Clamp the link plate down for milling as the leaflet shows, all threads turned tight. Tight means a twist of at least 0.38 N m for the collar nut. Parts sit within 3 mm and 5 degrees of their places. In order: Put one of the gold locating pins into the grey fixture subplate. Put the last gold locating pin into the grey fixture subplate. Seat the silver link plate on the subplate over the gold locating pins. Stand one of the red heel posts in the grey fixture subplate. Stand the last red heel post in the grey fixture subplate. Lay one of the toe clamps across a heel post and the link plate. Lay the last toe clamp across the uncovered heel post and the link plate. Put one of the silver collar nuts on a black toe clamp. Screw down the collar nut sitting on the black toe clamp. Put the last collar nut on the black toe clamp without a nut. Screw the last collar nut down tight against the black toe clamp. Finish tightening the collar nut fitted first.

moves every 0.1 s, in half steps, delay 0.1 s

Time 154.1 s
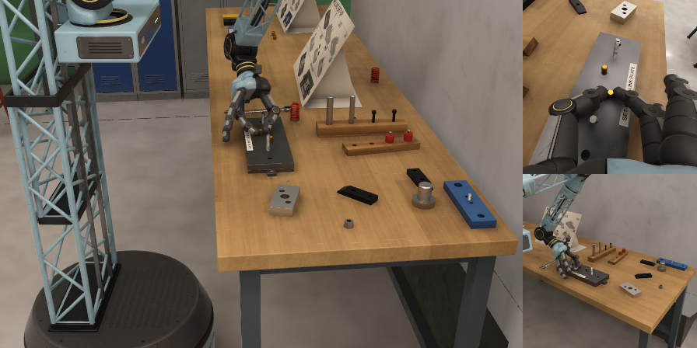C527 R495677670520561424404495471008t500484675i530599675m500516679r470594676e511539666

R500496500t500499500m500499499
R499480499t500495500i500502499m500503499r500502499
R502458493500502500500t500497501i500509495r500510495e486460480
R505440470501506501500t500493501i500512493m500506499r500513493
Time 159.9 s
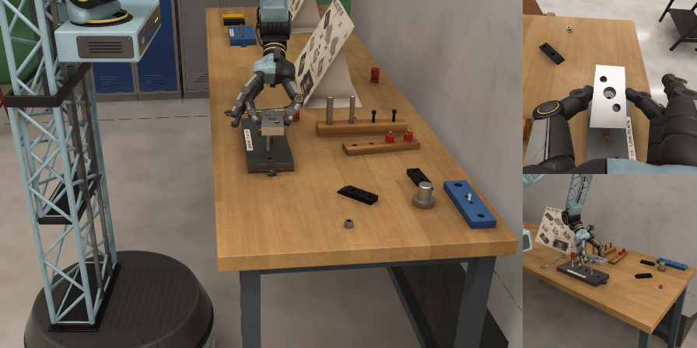C527 R502656643497567426400495499049t500462675i530596676m500534677r470596675e492510636

R485524606499490501500
R488540592499490501500
R490552573500492500500
R493550542
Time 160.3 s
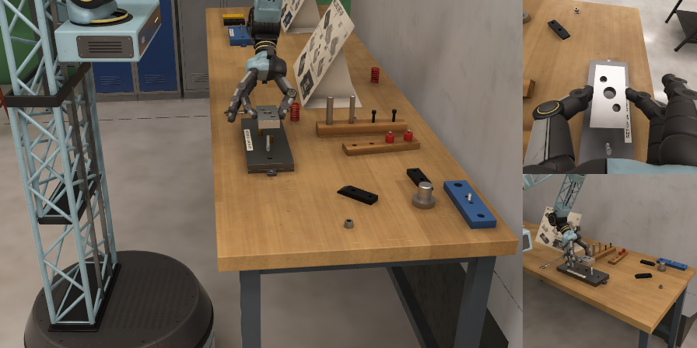C527 R499664662502566425400495492049t500462675i530596676m500534677r470596675e502521651

R497540520501498501500
R498524504
hold
hold
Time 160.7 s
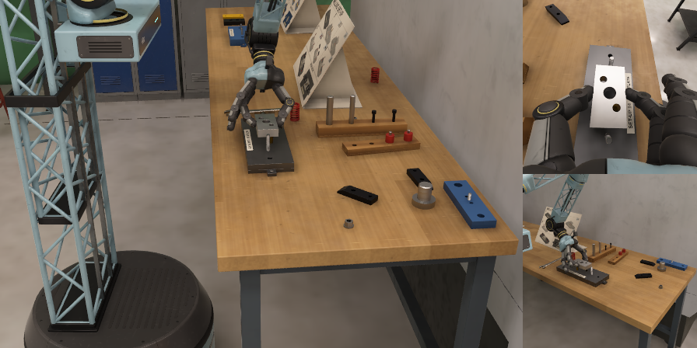C527 R499670664503566425401494492049t500462675i530596676m500534677r470596675e505526654

hold
hold
R497504497501500499500e500508494
R496510496e503514492
R496518496
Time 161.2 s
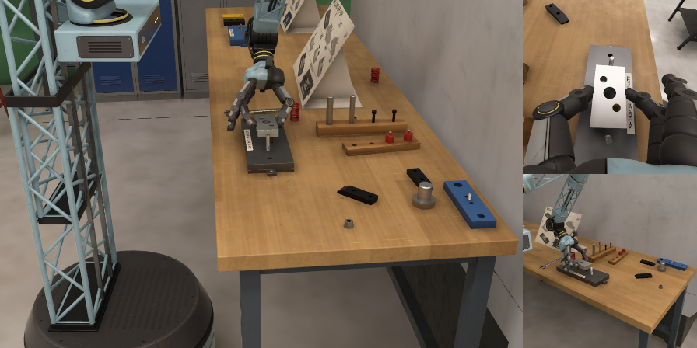C527 R499670664503567426400495492049t500462675i530596676m500534677r470596675e506528653

R499522499
R499522501
R500520500
R500516500
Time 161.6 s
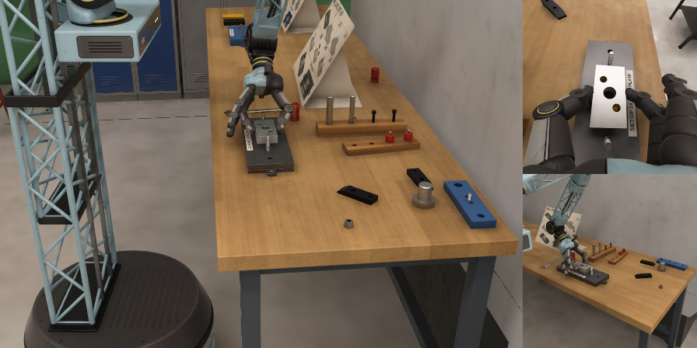C527 R498675664503567426400495492049t500462675i530596676m500534677r470596675e507532653

R500510500
hold
hold
Rt500516497m500477494
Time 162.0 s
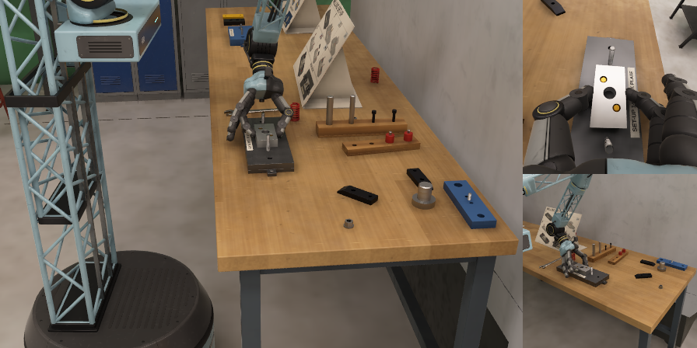C527 R498677664503567426400495492049t500462675i530596676m500534677r470596675e508533653

R500498503t500501500m500499500
Rt500499500m500501500
R501494501
R500478500t500499500
R503458500501498499500m500499500
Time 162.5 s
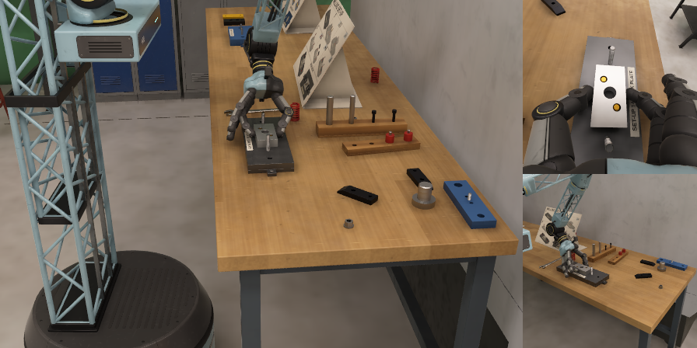C527 R499676664503567426400495492054t500460675i530596676m500537678r470596675e507531654

R520440500506490500500t500495500i500502499m500504500r500502499e469436479
R541430500508480503500t500501500i500529481m500499500r500529481e457420466
R560436496513472505500t500504500m500496500
R574448496514466503500t500504500m500495500
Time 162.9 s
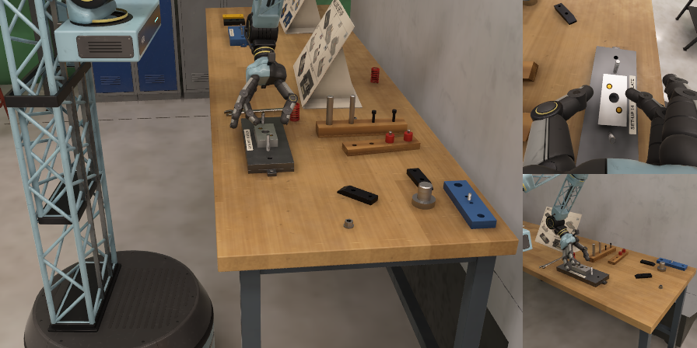C527 R504664664509570430402495482056t500459675i530610669m500538678r470609668e499516648

R582460496514464503500t500504500i500508493m500495500
R585470496511462503500t500504500m500496500
R586476495508462500500t500504500e467466462
R589480495509462497500t500504500
